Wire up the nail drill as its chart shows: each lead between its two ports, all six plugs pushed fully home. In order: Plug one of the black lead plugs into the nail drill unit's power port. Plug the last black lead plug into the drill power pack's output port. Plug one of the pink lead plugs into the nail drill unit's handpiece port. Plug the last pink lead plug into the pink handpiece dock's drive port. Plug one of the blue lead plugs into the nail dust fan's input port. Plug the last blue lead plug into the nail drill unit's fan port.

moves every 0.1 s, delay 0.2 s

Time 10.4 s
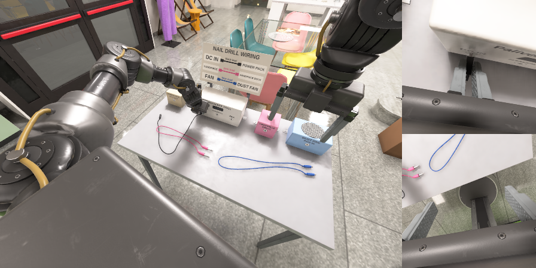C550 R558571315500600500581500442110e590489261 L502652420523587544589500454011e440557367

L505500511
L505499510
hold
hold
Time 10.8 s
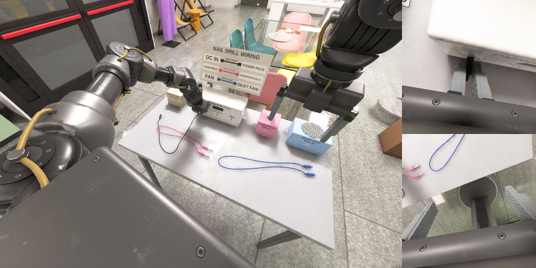C550 R558571315500600500581500442110e590489261 L503652422523587543589500454011e441557368

hold
L503499507
L502499504
L501499501
L500499499
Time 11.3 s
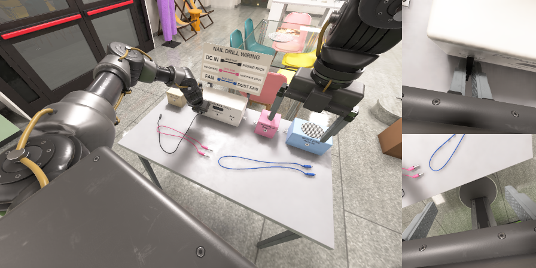C550 R558571315500600500581500442110e590489262 L503652422522587543589500454011e442558368

L500499498
hold
hold
L500499498500500500517
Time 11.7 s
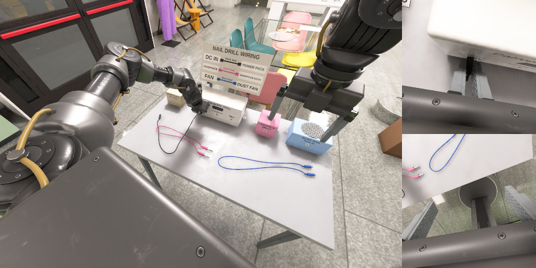C550 R558571315500600500581500442110e590489260 L502652421523587545589500454011e440557367

hold
hold
L500499499
L500498499
L498491495
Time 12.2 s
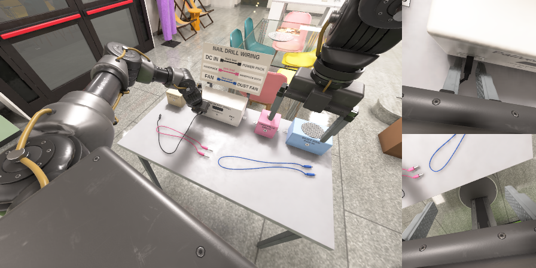C550 R558571315500600500581500442110e590489261 L503652421523586545589500455028e439557367

L493482491
L480472487500497500500
L466468485499494501505
L453476491499491501500
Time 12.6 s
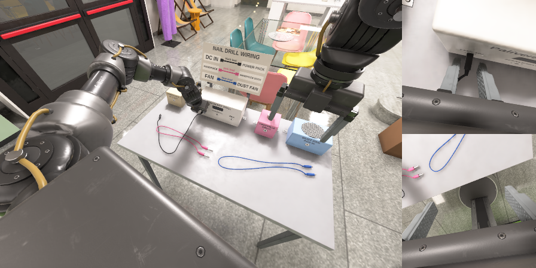C550 R558571315500600500581500442110e590489261 L501648419523586545589500455028e436555367

L444487498500488500500
L439498504500486500500e460498488
L439503506500485500500e464500486
L439505507499485500500e468500487
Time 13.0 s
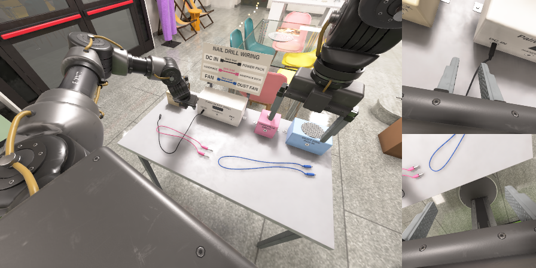C550 R558571315500600500581500442110e590489261 L484639416517587547594500466033e420550363

L439505507500485500500e468503485
L441508507500486501500
L446514506500487501500
L459520505500490500500
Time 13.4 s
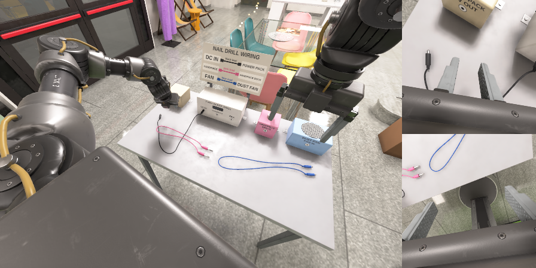C550 R558571315500600500581500442110e590489261 L458640418507587549599499487033e406550357

L473525503500493500500
L487523501
L496517500
L500509499
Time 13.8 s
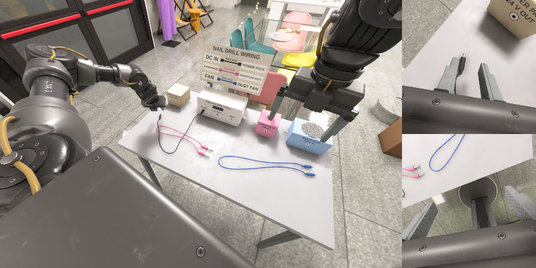C550 R558571315500600500581500442110e590489261 L441648420499587549600500501033e400553353

hold
hold
hold
hold
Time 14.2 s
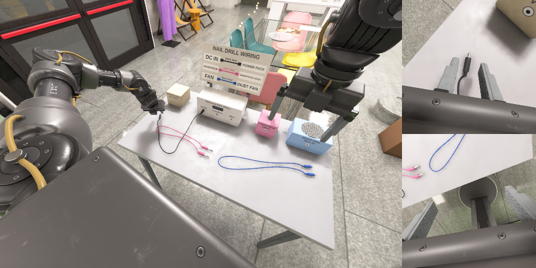C550 R558571315500600500581500442110e590489261 L439653420499587549600500502033e401555354

L500509502501499500500
L501518503
L501521502
L501516501
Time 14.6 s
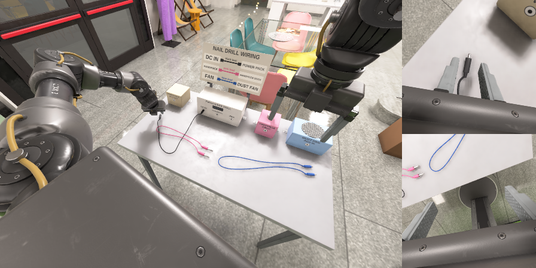C550 R558571315500600500581500442110e590489261 L439655421498587550600500503033e401556354

L500511499
L500505499
L500502499
hold
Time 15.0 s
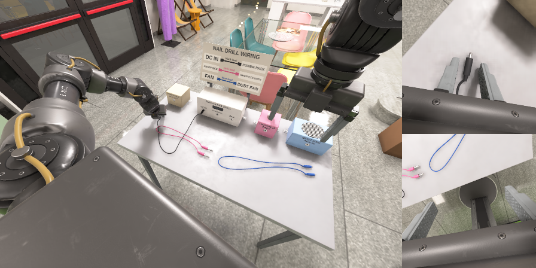C550 R558571315500600500581500442110e590489261 L439661421498587550600500503033e404559355

hold
L500499500500500500467
hold
hold
hold
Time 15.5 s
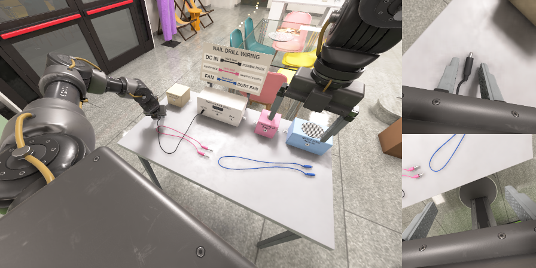C550 R558571315500600500581500442110e590489261 L439661421498586550600500503026e404560355

hold
hold
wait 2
L500490500
L501479500500501500500
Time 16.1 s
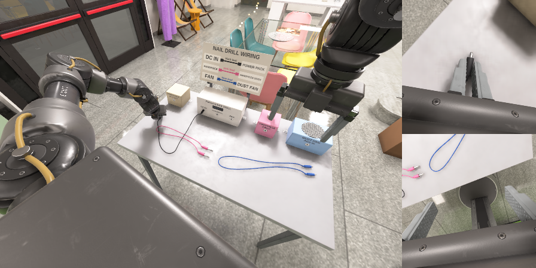C550 R558571315500600500581500442110e590489261 L439661421498586550600500503011e404560356

L503467502500504500500
L505462504499508500500
L511471509499516500500
L517486514500523500500
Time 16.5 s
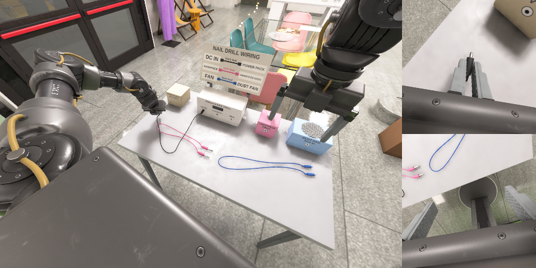C550 R558571315500600500581500442110e590489261 L440652422500586550600500499011e401556354

L522500522500527500500
L525508527500526499500
L523512529500518499500
L519512528501509500500
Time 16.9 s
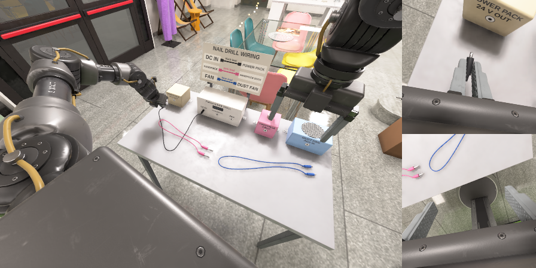C550 R558571315500600500581500442110e590489261 L448647429516587547594500467011e401554354

L513508522501504500500
L508505515
L503502507
L501501502
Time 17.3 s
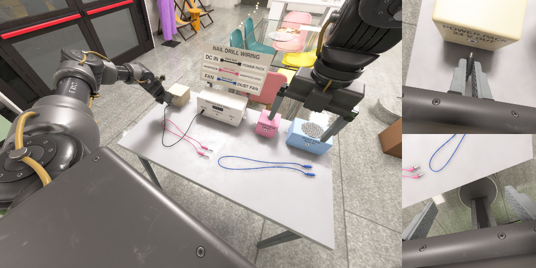C550 R558571315500600500581500442110e590489261 L454651439523587544589500454011e413558360

L500500500
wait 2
L500499500500499500500
L500499502
L501499503500499501500
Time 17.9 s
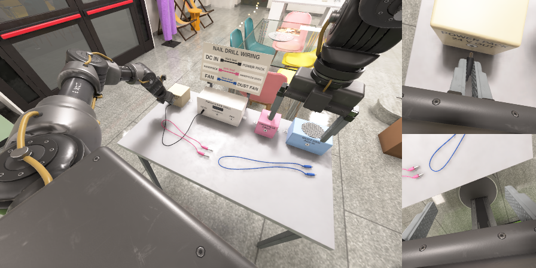C550 R558571315500600500581500442110e590489261 L455652440523587544589500454011e415559361

L501500504500499501500
L501500504
L502500504
L503499505
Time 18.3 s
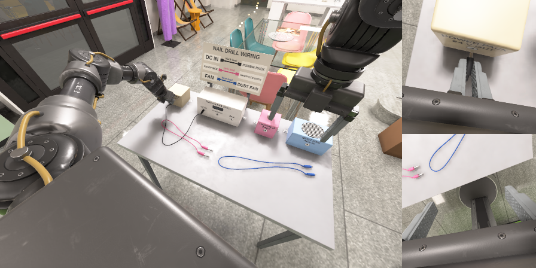C550 R558571315500600500581500442110e590489261 L455652441522587545590500456011e417559361

L503499505
L503499505
L503500506
L504500507
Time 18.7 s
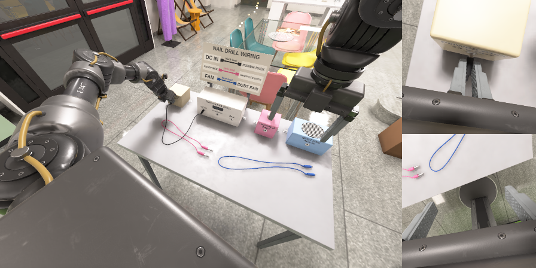C550 R558571315500600500581500442110e590489261 L456652443522587544590500456011e419560362

L504500508
L505500510
L505500511
L504500509
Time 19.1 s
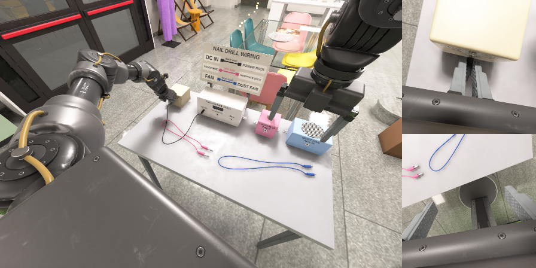C550 R558571315500600500581500442110e590489261 L457652445521587544590500456011e422560364

L504499509502499499500
hold
hold
L503499506
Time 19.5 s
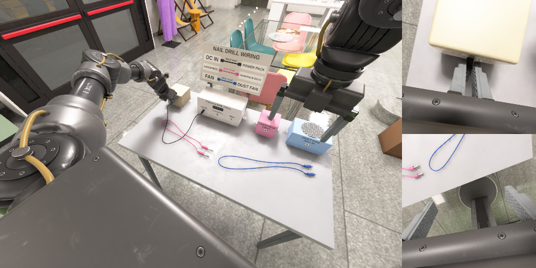C550 R558571315500600500581500442110e590489262 L457652446521588543590500456011e424561364

L501499503
L500499501
L499499498
hold
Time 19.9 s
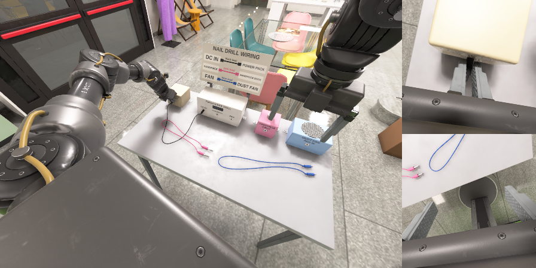C550 R558571315500600500581500442110e590489261 L457652445521587544590500456011e422561363

hold
L499499498
hold
hold
L500499499
